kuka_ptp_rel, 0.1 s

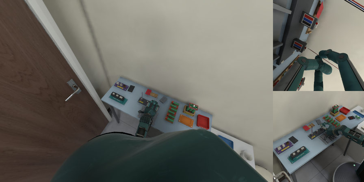R joints 54 -7 93 -5 -45 12, 331 -399 78, 45 -88 -14, 2 -15 99, 9, tips 0 22 118, 9 5 150, -6 3 150. Torso joints 720. Base. Head -35 55. Camera 89 -42 824, 47 -33 -82, -57 -82 0

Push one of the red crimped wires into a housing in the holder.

PTP_REL {A1 -0.52, A2 -0.05, A3 -0.93, A4 -1.66, A5 1.64, A6 1.25}
GRIP(0.0)
